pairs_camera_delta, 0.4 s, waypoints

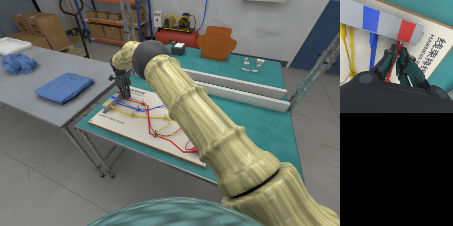R -293 -119 995, -2 70 71, 39 -65 65, 10. Camera 661, 0 -70 -71

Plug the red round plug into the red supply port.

position x=-10 y=-4 z=+4 rotation rx=+0.8 ry=+0.0 rz=+0.4 grip=-10
